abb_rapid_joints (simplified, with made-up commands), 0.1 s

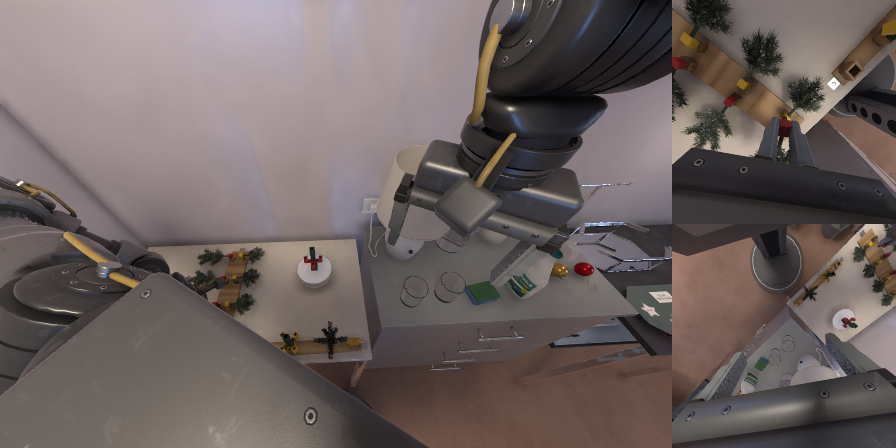R joints 140 4 -88 116 -68 46 -147, 317 -2 649, 0 0 -100, 0 100 0, 110. L joints 41 89 -113 120 -17 -28 -112, 159 500 144, 5 -3 -100, -51 -86 0, 15. Torso joints 935. Base. Camera 119 38 869, 59 32 -74, 48 -88 0
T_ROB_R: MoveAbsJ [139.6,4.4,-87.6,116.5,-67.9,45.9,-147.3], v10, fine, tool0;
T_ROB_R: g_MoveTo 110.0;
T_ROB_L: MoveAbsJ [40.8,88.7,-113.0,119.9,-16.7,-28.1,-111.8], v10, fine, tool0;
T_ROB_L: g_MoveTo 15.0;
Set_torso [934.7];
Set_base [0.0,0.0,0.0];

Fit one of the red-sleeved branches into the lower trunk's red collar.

T_ROB_L: MoveAbsJ [47.2,87.9,-105.9,128.1,-35.0,-33.8,-78.7], v400, fine, tool0;
T_ROB_L: g_MoveTo 9.0;
